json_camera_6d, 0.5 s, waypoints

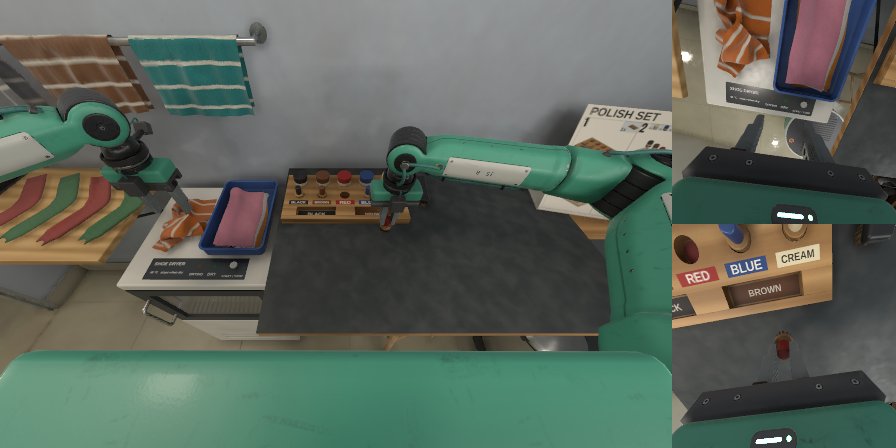R 137 -12 597, 0 62 78, 100 0 0, 16. L -380 -39 517, 0 61 79, 100 0 0, 58. Base. Head 0 52. Camera 1394, 0 -61 -79
{"right": {"position": [0.137, -0.012, 0.597], "rotation": [-0.004, -0.782, 0.623, 1.000, -0.004, 0.002], "gripper": 0.016}, "left": {"position": [-0.380, -0.039, 0.517], "rotation": [0.000, -0.789, 0.615, 1.000, 0.003, 0.004], "gripper": 0.058}, "base": [0.000, 0.000, 0.000], "head": [0.002, 0.906]}

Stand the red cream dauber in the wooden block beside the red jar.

{"right": {"position": [0.039, -0.096, 0.660], "rotation": [-0.004, -0.785, 0.619, 1.000, -0.002, 0.004], "gripper": 0.009}, "left": {"position": [-0.381, -0.039, 0.518], "rotation": [0.000, -0.789, 0.615, 1.000, 0.003, 0.003], "gripper": 0.058}, "base": [0.000, 0.000, 0.000], "head": [0.003, 0.906]}
